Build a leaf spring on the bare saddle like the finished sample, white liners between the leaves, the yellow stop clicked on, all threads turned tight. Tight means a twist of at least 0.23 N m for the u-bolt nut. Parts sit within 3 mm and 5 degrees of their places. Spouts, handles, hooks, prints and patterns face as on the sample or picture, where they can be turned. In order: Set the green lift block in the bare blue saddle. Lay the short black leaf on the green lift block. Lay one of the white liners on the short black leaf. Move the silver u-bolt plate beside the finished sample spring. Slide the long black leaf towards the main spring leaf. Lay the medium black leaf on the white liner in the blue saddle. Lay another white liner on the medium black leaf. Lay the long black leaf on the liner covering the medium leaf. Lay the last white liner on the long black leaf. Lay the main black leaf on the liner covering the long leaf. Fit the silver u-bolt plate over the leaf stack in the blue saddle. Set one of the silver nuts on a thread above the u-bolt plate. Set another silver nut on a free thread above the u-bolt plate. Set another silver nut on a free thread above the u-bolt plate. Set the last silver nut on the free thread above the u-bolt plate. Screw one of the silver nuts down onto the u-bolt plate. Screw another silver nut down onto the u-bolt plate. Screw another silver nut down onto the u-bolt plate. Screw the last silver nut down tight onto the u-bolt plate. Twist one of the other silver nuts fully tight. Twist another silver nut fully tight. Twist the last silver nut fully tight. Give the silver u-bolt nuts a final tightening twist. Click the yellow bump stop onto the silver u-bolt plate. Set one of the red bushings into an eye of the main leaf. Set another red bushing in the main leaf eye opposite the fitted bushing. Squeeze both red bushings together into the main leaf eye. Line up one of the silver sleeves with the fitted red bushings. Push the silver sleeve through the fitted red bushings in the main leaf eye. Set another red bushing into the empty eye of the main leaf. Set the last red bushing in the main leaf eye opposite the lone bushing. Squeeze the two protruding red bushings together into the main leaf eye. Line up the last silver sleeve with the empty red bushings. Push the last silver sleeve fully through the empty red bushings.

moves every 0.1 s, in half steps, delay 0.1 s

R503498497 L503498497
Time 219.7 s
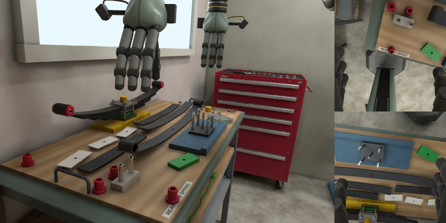C515 R534508456500600500478500402126t500425645i523574647m500574647r477574647e602416480 L488513374501600500522500598126t500576645i523426647m500426647r477426647e496422302

B500498499
B501492497
B501483495
B502474493
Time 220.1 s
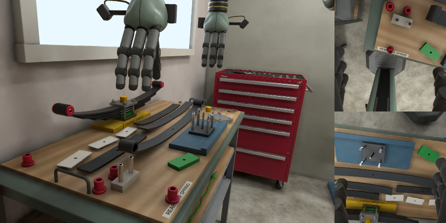C515 R535507459500600500478500403126t500425645i523574647m500574647r477574647e603416483 L489513378501600501523499597126t500576645i523426647m500426647r477426647e497422307

B502466490
B502459487
B502454485
B503449484
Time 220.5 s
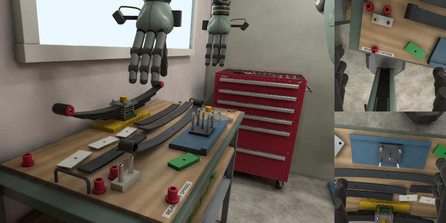C515 R542508480500600500474500403126t500425645i523574647m500574647r477574647e612416500 L493513400501600500526500596126t500576645i523426647m500426647r477426647e498422328

B503444483
B503442482
B503441481
B503440481
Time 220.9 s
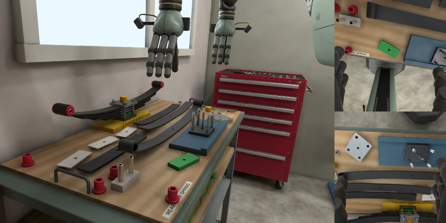C515 R553508504500600500469500405126t500425645i523574647m500574647r477574647e621416519 L500513427501600500531500595126t500576645i523426647m500426647r477426647e501422351

B503441482
B503443483
B503445483
B503450484
